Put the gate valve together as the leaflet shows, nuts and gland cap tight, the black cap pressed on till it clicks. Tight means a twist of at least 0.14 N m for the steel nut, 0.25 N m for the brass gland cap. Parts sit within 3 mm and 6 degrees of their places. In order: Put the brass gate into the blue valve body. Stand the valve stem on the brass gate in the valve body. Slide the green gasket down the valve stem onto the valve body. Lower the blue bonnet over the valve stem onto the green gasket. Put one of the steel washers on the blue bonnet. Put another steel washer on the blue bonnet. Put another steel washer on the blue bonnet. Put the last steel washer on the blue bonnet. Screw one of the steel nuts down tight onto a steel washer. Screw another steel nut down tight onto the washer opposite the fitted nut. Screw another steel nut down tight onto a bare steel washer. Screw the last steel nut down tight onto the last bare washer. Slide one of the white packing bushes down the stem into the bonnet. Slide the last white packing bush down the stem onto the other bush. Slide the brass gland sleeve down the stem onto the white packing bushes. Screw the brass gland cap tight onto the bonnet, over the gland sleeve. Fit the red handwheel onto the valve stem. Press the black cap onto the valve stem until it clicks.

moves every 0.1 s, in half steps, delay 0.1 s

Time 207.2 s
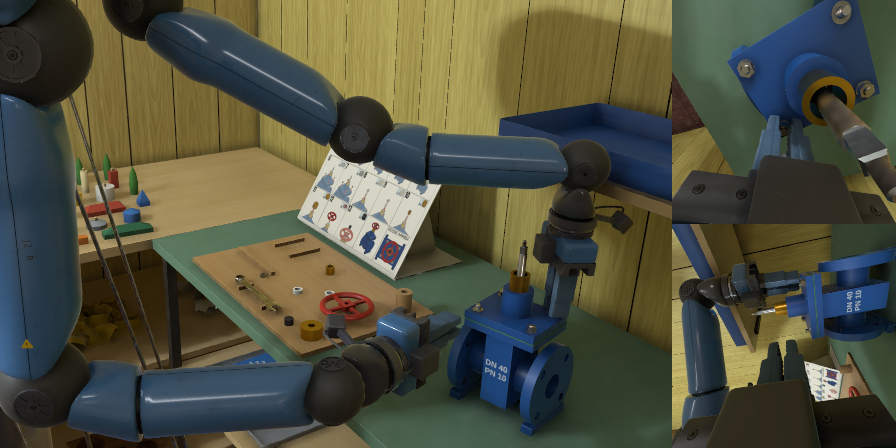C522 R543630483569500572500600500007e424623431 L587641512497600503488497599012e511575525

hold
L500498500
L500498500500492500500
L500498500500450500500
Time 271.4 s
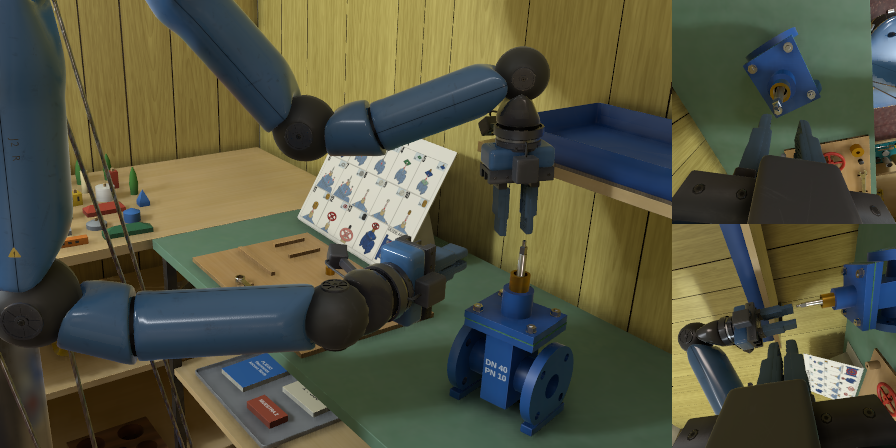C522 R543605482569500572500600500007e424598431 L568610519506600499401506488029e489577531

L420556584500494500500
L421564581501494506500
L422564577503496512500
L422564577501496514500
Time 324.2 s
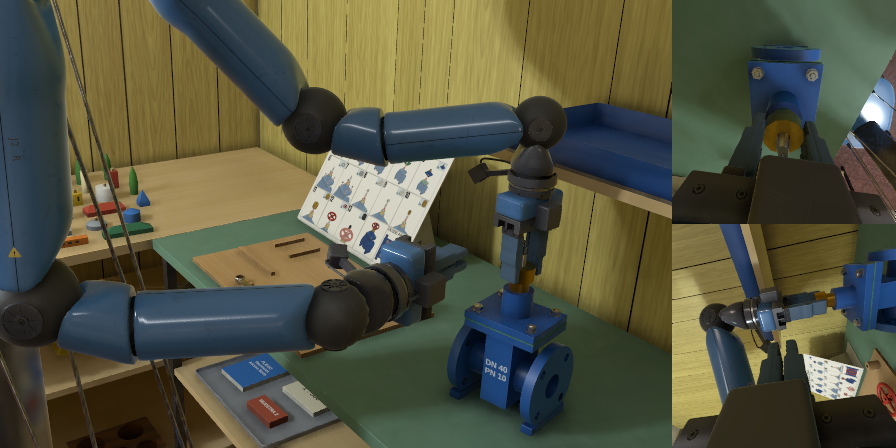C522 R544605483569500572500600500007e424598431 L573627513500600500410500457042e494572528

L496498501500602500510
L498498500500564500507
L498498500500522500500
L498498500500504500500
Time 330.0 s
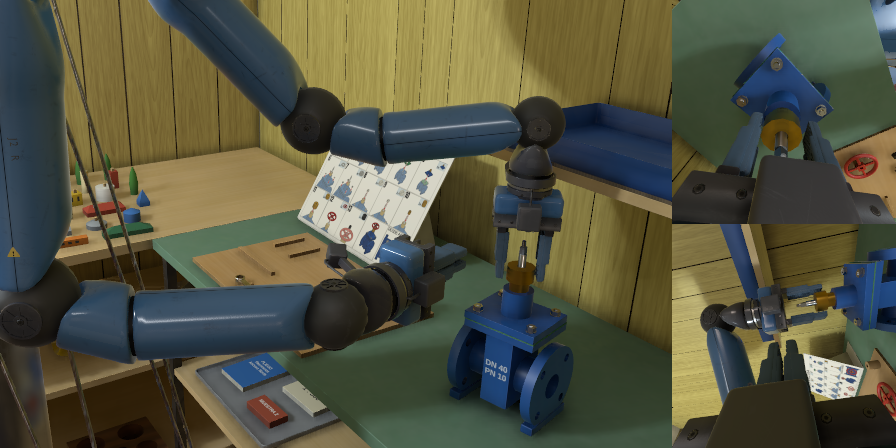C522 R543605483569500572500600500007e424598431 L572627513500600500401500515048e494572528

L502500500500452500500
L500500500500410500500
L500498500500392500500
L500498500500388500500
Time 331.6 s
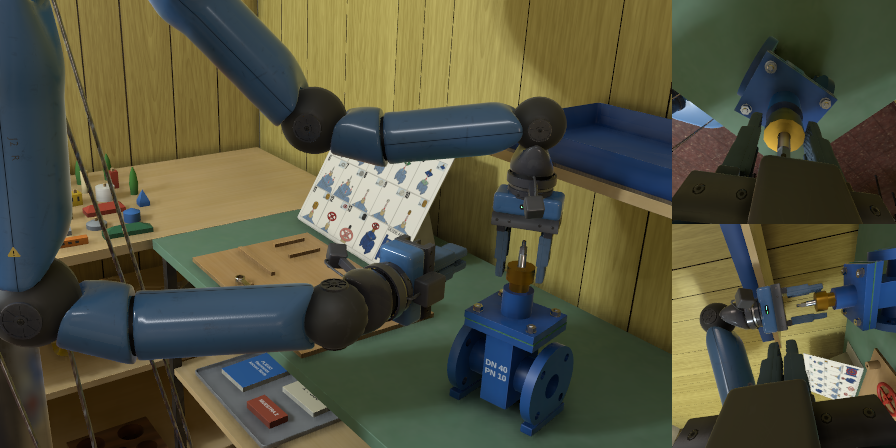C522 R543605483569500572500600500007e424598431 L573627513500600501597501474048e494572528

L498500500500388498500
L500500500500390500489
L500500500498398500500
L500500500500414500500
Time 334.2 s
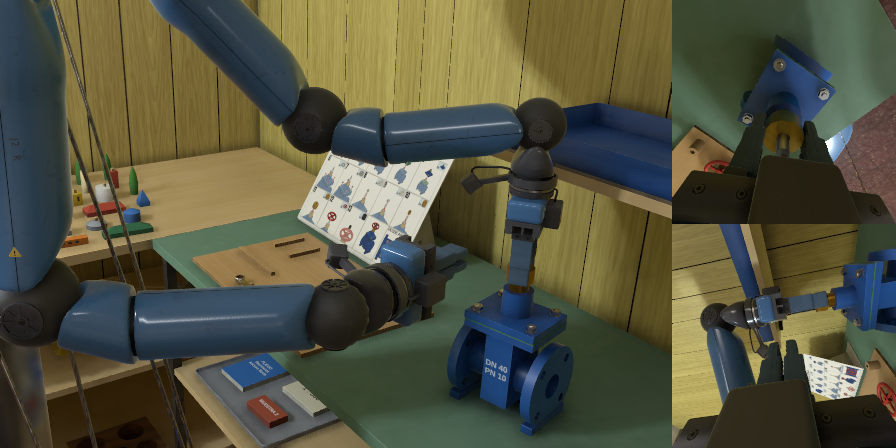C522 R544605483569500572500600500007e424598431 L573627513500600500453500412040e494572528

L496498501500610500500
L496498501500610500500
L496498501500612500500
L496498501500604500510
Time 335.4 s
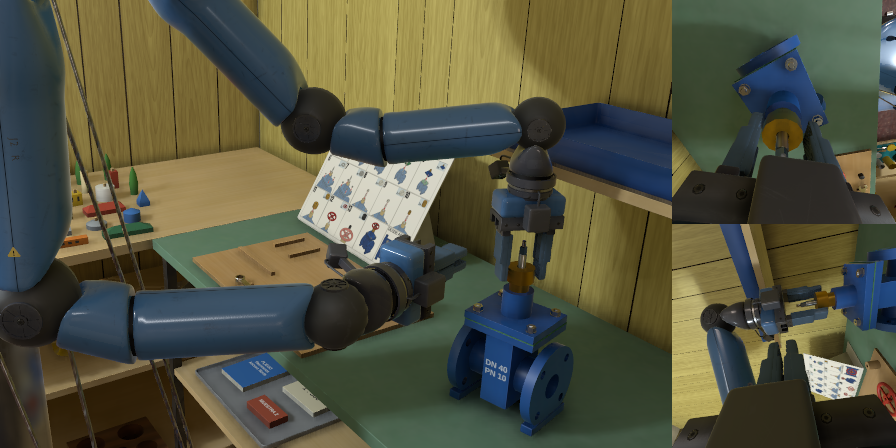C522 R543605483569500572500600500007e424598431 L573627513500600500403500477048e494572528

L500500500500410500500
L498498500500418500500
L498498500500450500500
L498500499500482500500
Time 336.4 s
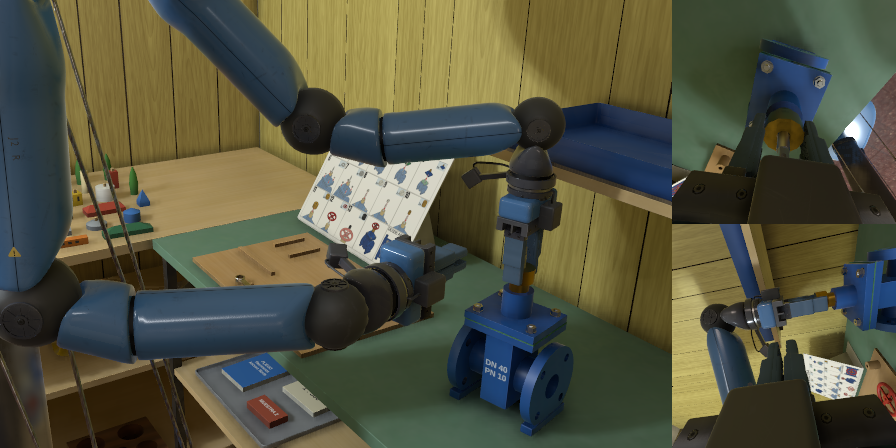C522 R543605483569500572500600500007e424598431 L573627514500600500438500422041e494573528

L498500499500564500500
L498500499500562500500
L498500499500554500500
L498500499500540500500
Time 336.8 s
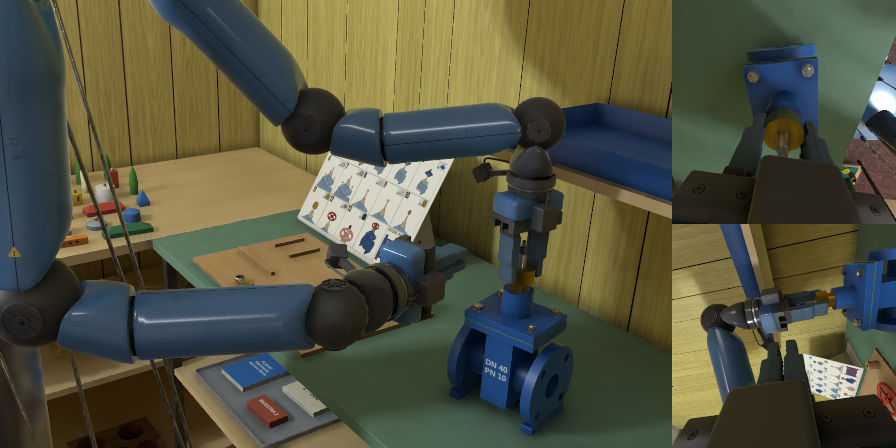C522 R543605483569500572500600500007e424598431 L573627514500600500411500455041e494572528

L498500499500522500500
hold
hold
L498500499500514500500
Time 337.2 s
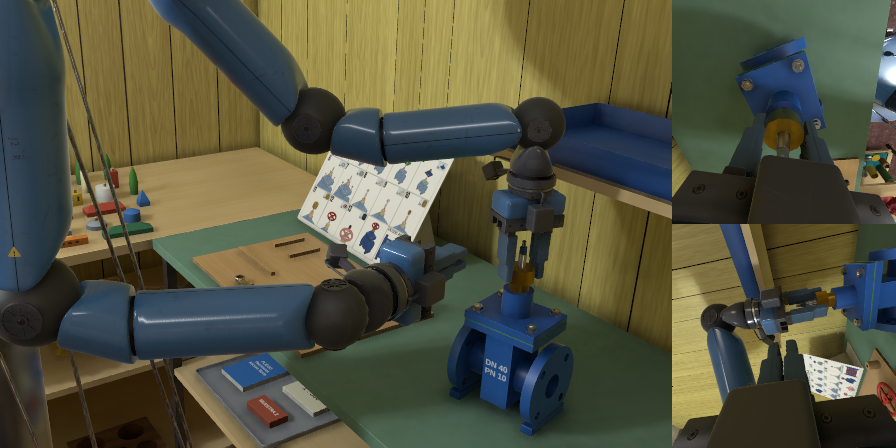C522 R543605483569500572500600500007e424598431 L573627514500600500404500473041e494572528

L498500499500526500500
L498500499500532500500
L498500499500534500500
L498500499500522500500
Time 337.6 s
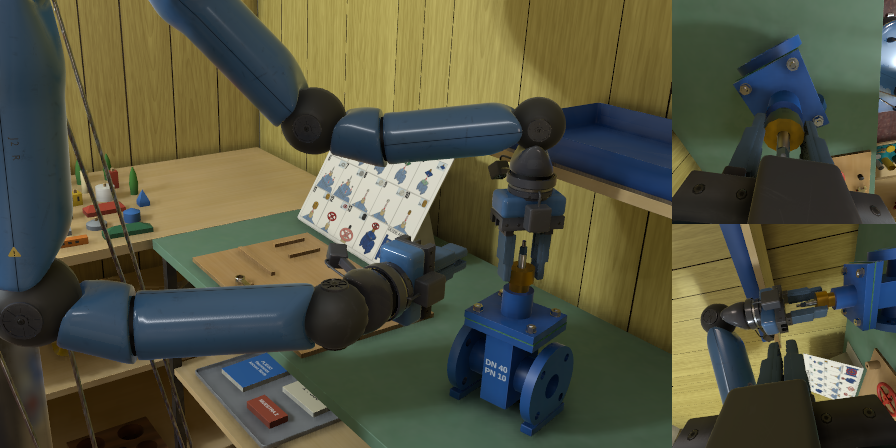C522 R543605483569500572500600500007e424598431 L573627514500600500401500488041e494572528

hold
L498500499500504500500
hold
L498500499500506500500
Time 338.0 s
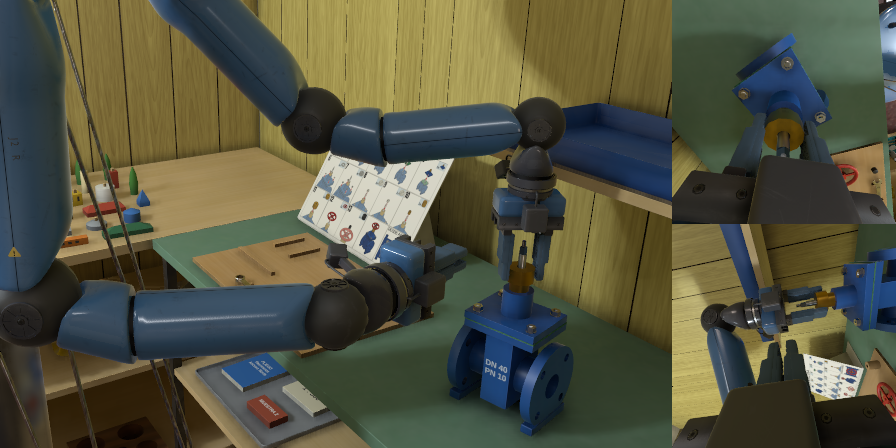C522 R543605483569500572500600500007e424598431 L573627514500600500400500496041e494572528

L498500499500518500500
L498500499500528500500
L498500499500522500500
hold
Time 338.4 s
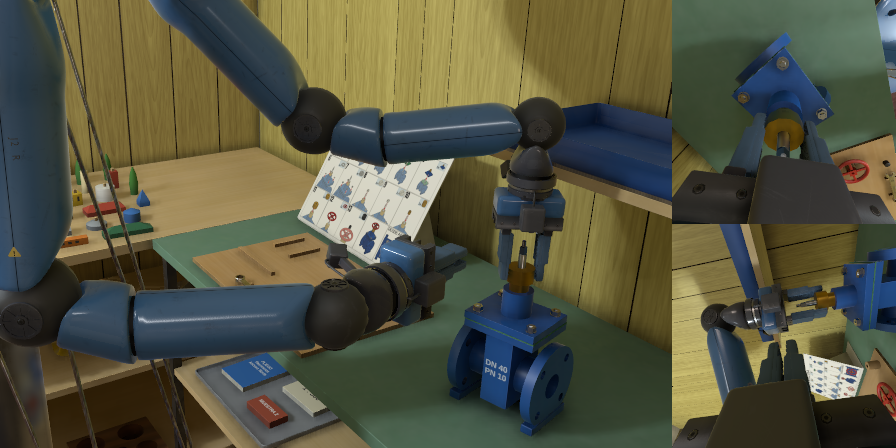C522 R543605483569500572500600500007e424598431 L573627514500600500400500509041e494572528

hold
L498500499500504500510
L498500499500504500509
hold
hold
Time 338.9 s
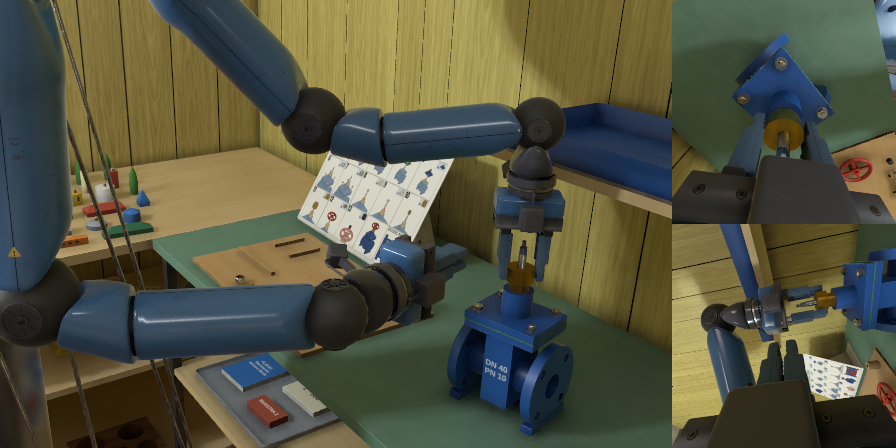C522 R543605483569500572500600500007e424598431 L573627513500600500400500510050e494572528

L500494500
L499472502500496500500
L494446508500490500500
L479426524499480494500
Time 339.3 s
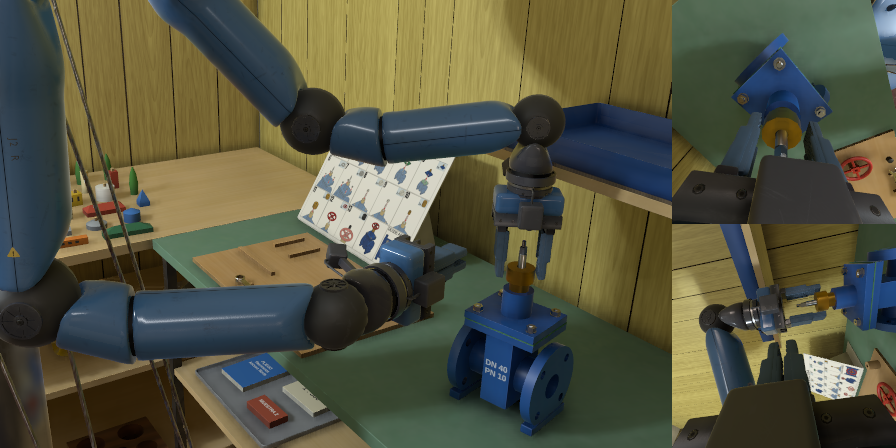C522 R543605483569500572500600500007e424598431 L572625513500600500400500510050e494573528

L461424543497470488500
L442460564497462488500
L427508578498458490500
L425548578498456500500
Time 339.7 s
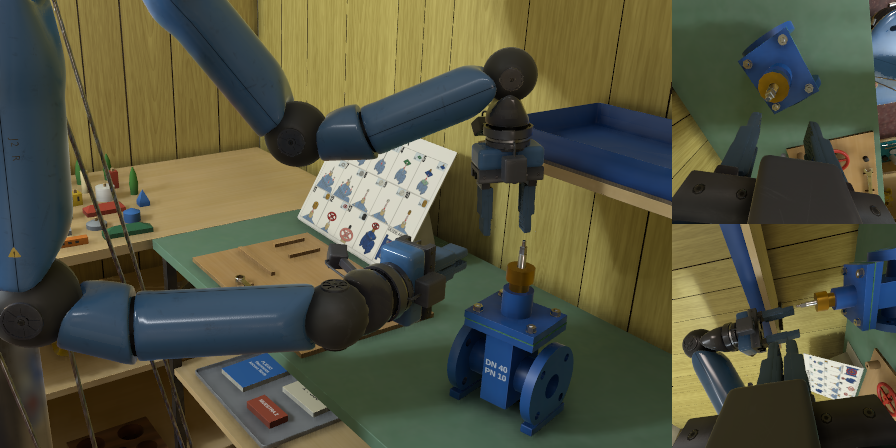C522 R543605482569500572500600500007e424598431 L565611522507600499401507488050e486580533

L430568573499454511497
L434580568499452515500
L437586563499452513500
L439588561500452508500
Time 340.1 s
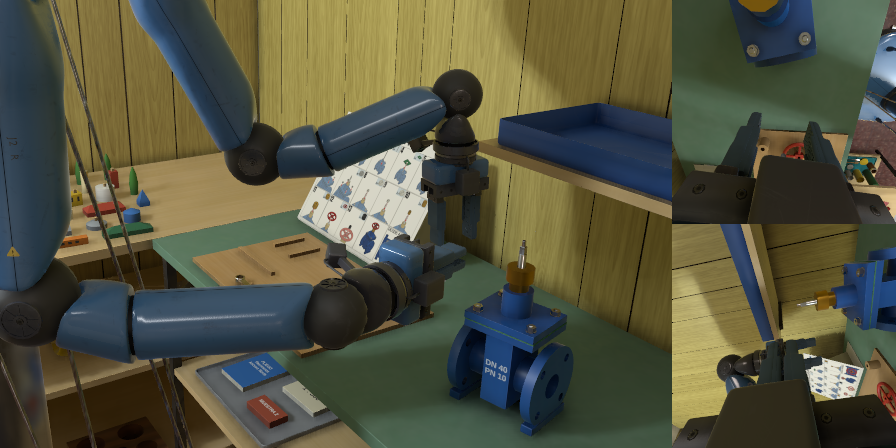C522 R543605483569500572500600500007e424598431 L549624538503600500411503455050e471589539

L437586561501452504500
L435582563500452500500
L436578565501452498500
L434576568502454500500
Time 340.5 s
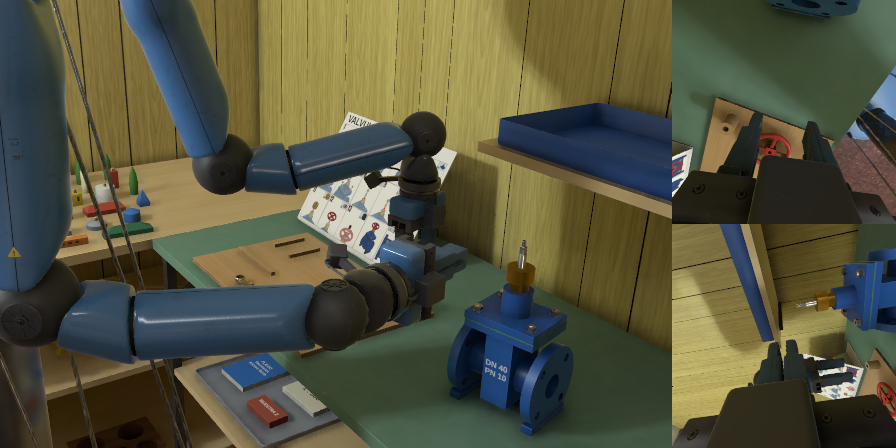C522 R543605483569500572500600500007e424598431 L535644552500600499433499426047e457595543

L433572570500456500500
L435564570500460500500
L438554565502466500500
L444542557502472500500
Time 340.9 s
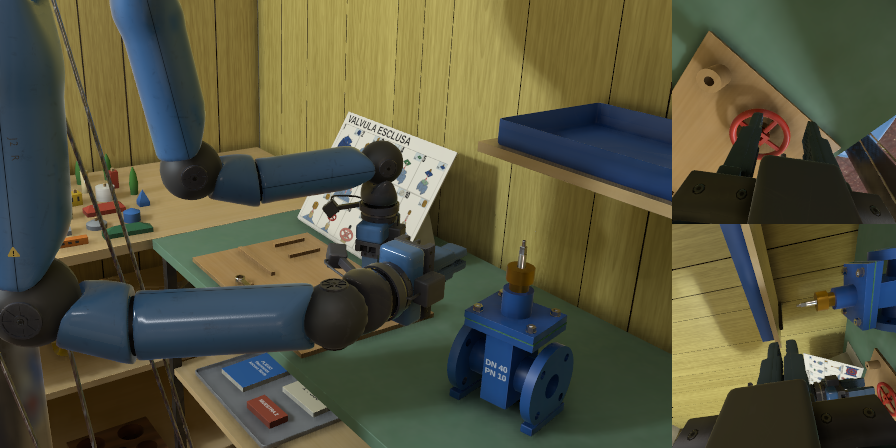C522 R543605483569500572500600500007e424598431 L521660567500600499461499408047e444597544

L454530546500480500500
L467520533500488502500
L480512519502492501500
L492506510
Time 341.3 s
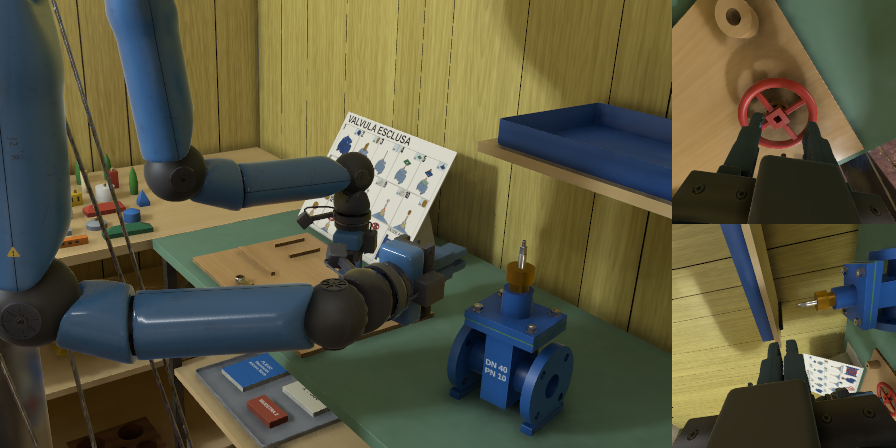C522 R543605483569500572500600500007e424598431 L511667578500600499477499403047e439598544

hold
L500498500
hold
L500502500
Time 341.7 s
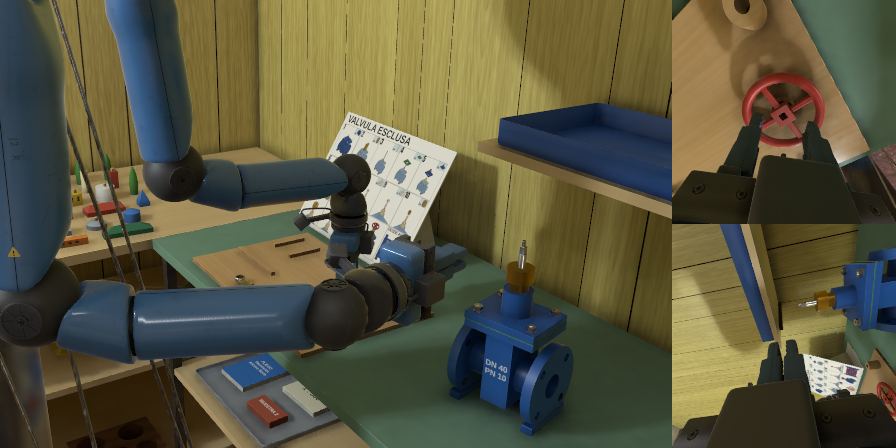C522 R543605483569500572500600500007e424598431 L509668579500600500479500402047e439598543

L500512500
L502524500500498500500
L502526501
L500524500
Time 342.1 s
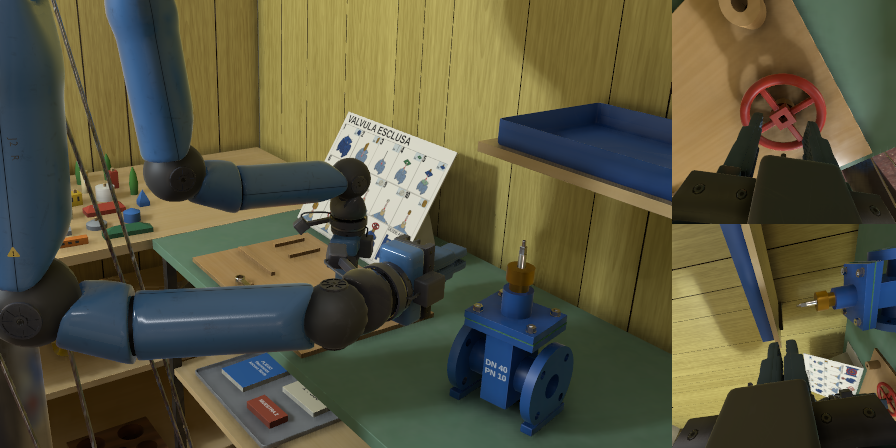C522 R543605483569500572500600500007e424598431 L510671579500600500479500402047e439598544

L498522500
L500518500500500498489
hold
L500502500500500500500
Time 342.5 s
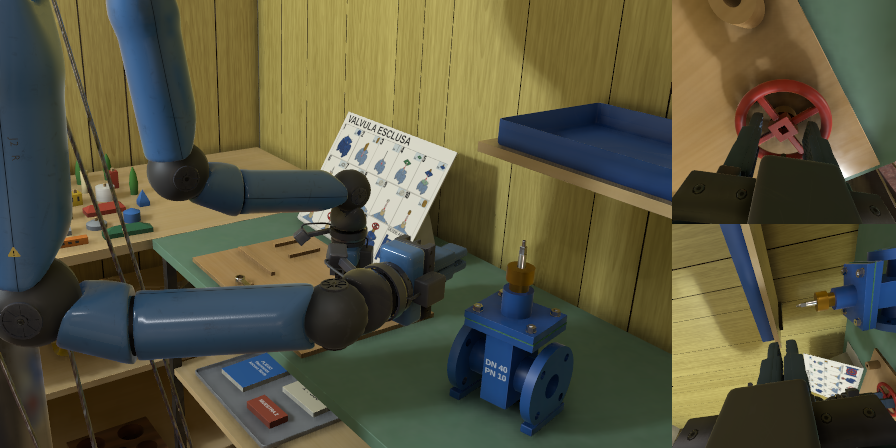C522 R543605483569500572500600500007e424598431 L510676579500600500480500402047e440598544

hold
hold
L498500499500500500495
L500494498
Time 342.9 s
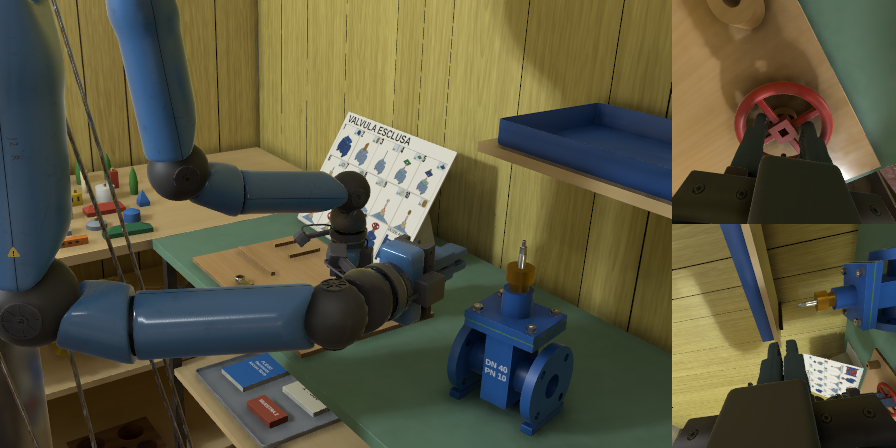C522 R543605483569500572500600500007e424598431 L510676579500600500480500402039e440598544

L503474495
L512446489500498500500
L530422470500496500500
L549408449500496500500
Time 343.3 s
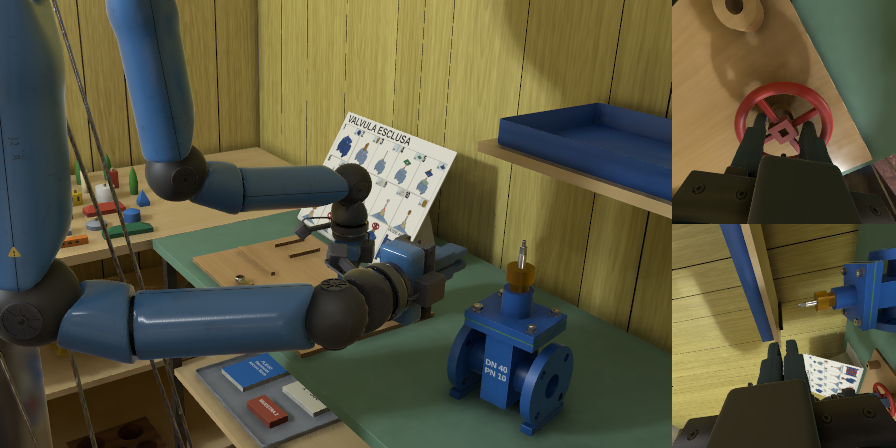C522 R543605483569500572500600500007e424598431 L511668577500600500481500402039e440598543

L564408435500494500500
L569412429498492500500
L572412426498492500500
L572414426498492500500
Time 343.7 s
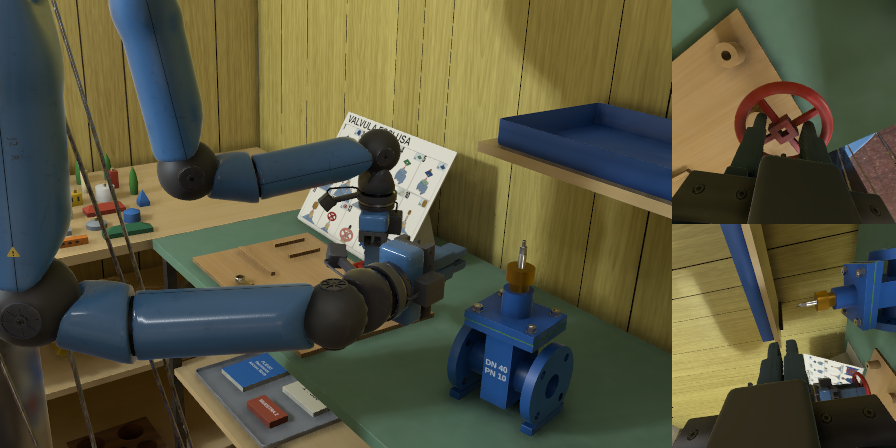C522 R543605483569500572500600500007e424598431 L523651565500600500485500401038e446597544

L572414426500492500500
L572414424500492498500
L574414426498492492500
L576414425498492484500
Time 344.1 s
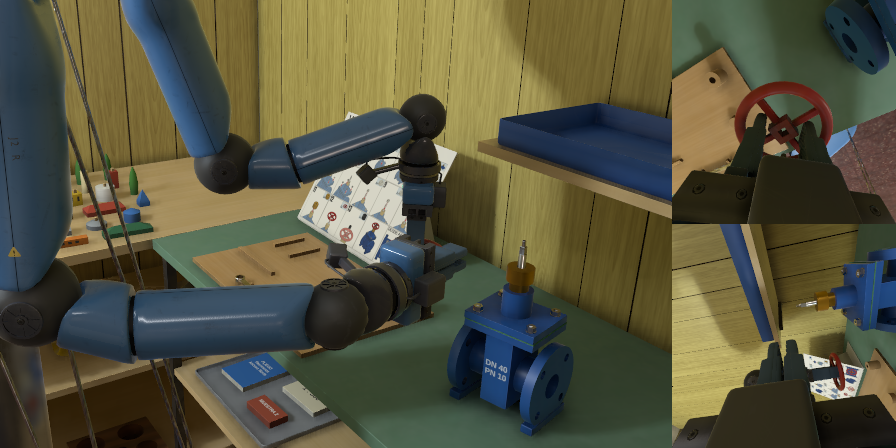C522 R543605483569500572500600500007e424598431 L541630547501600500492501400038e465592541

L576418423498492482500
L575424422497492486500
L577436421497492495500
L577450419497494503500
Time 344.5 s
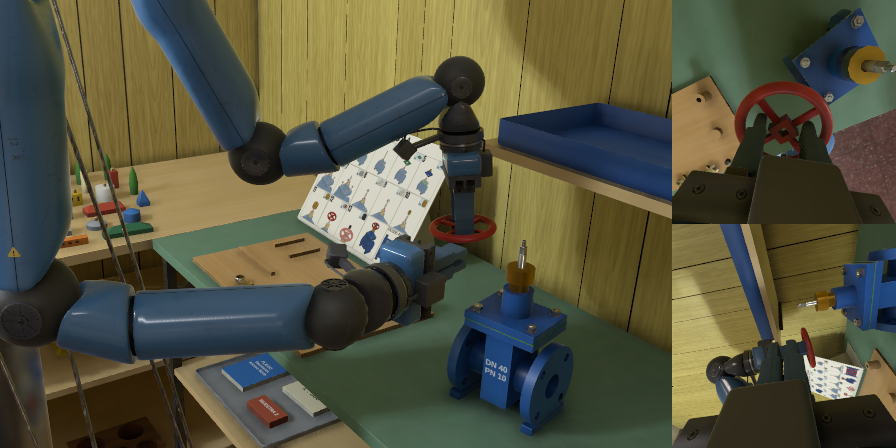C522 R543605483569500572500600500007e424598431 L556615532511599500498500400038e476587537

L567474428498494509500
L553496441501496512500
L534506463501498512500
L517506479500498510500
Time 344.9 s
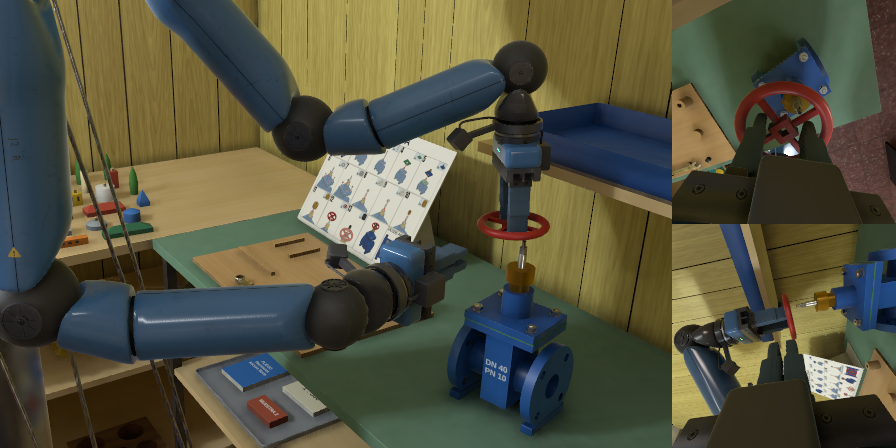C522 R544605483569500572500600500007e424598431 L570609516505600500502499400038e492574529

L504504493
hold
hold
hold
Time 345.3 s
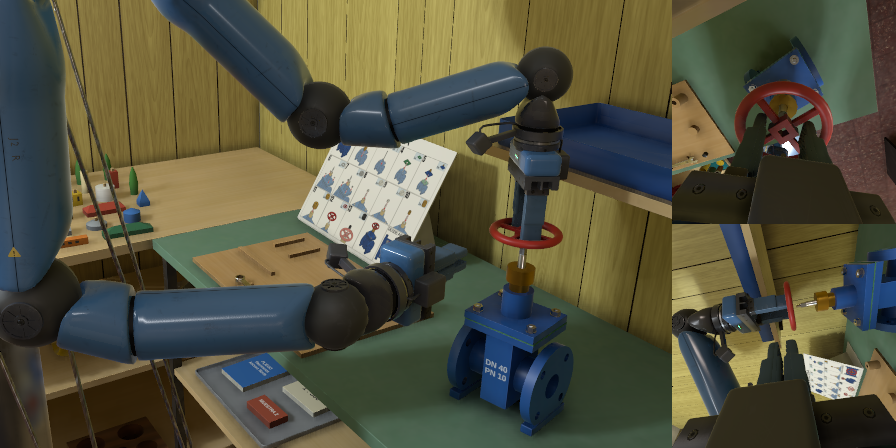C522 R543605483569500572500600500007e424598431 L573610513500600500503500400038e496570528

L500500500
L500504500
L499506502500502500500
L499508502
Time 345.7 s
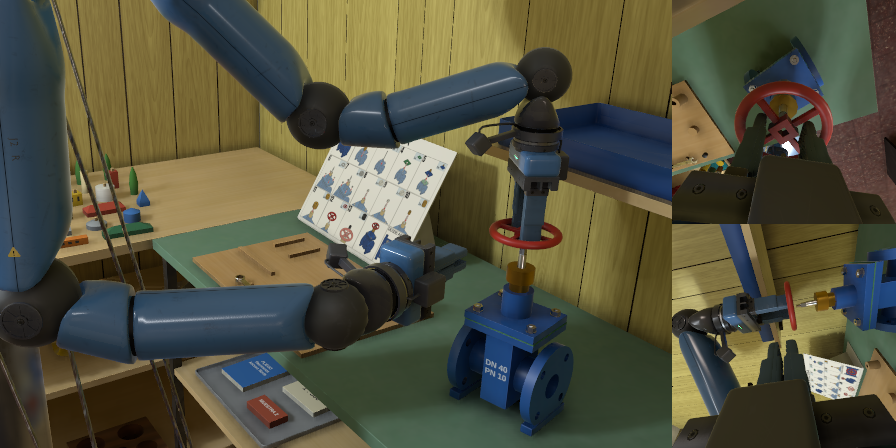C522 R543605483569500572500600500007e424598431 L573611513500600500503500400038e496570528

L498508500
L498508500
L498508500500502500500
L500508500
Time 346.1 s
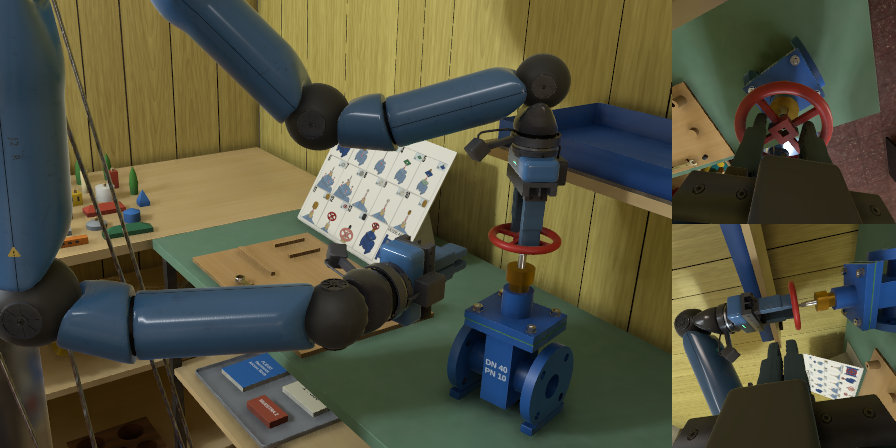C522 R543605483569500572500600500007e424598431 L573612514500600500502500400038e496571528

L500508500
L500508500
L498508500
L498506500
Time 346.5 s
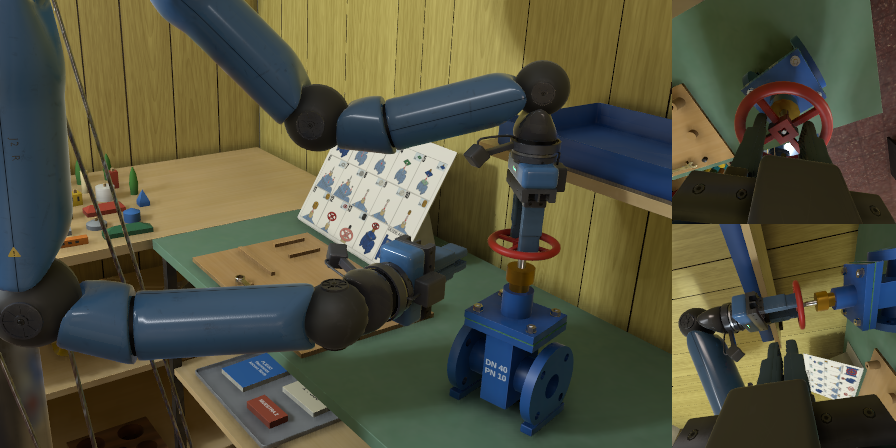C522 R543605483569500572500600500007e424598431 L573615514500600500501500400038e495571528

L500506498
L500508498
L500506500
hold
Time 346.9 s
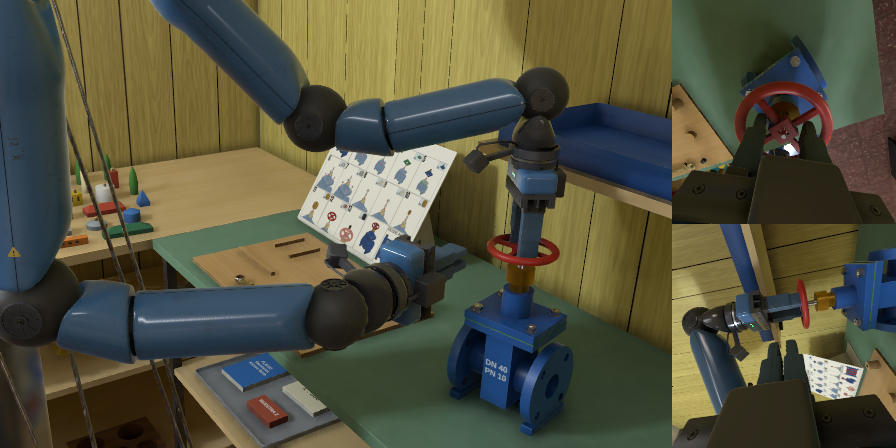C522 R543605483569500572500600500007e424598431 L573617513500600500501500400038e495571528

L498504500
hold
L500498500
hold
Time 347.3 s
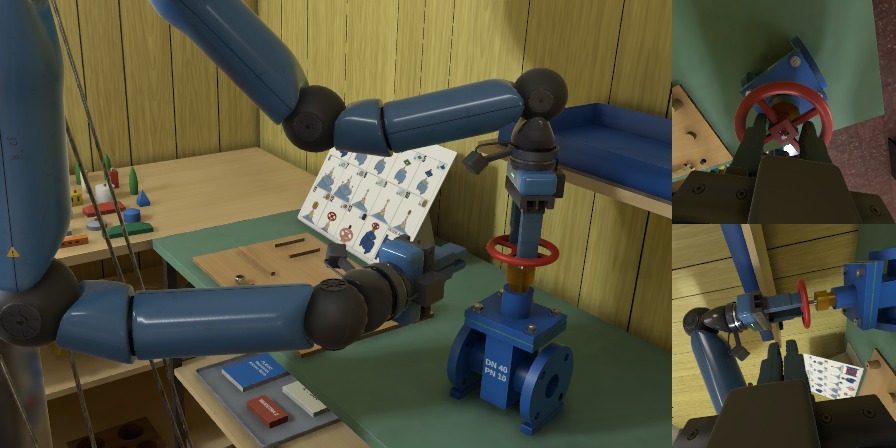C522 R543605483569500572500600500007e424598431 L573617513500600500501500400038e495572528

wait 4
L500500500500500500510
L500500500500500500507
L498500500
hold
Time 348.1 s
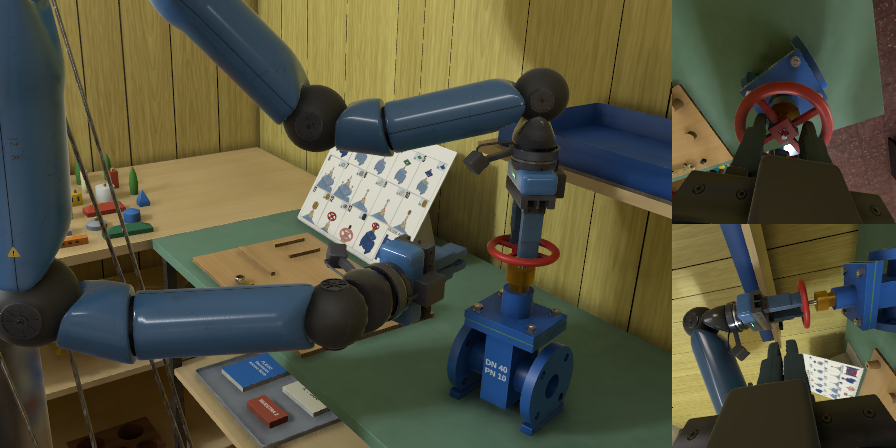C522 R543605483569500572500600500007e424598431 L573617513500600500501500400038e495572528

hold
hold
L500498500
L500480500499500496500
L497460503499500488500
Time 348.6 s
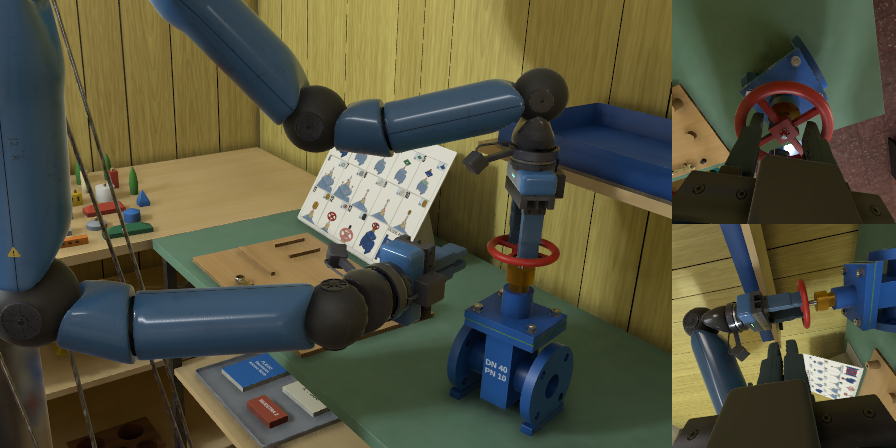C522 R543605483569500572500600500007e424598431 L573617514500600500501500400045e495572528

L468458522498498482500
L434468543495496481500
L414494559496494484500
L403526565498492492500
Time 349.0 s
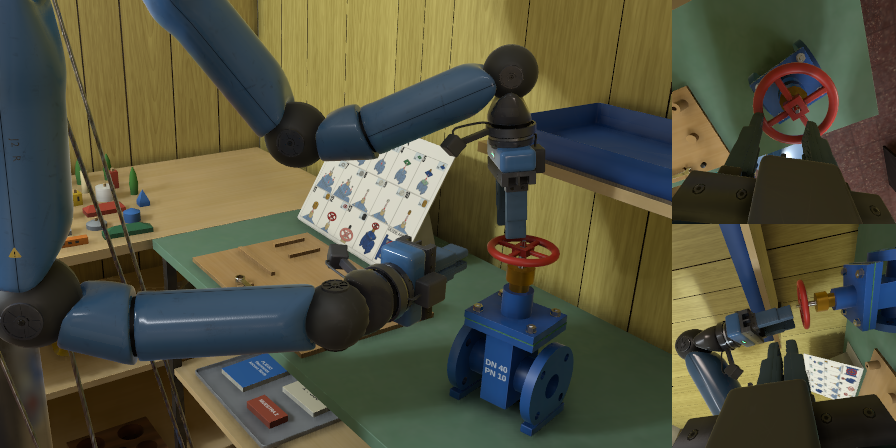C522 R544605482569500572500600500007e424598431 L564609520514599497503497400045e480584533

L401552566499490502500
L402568561500490508481
L403576559501490514500
L405580559501490520500
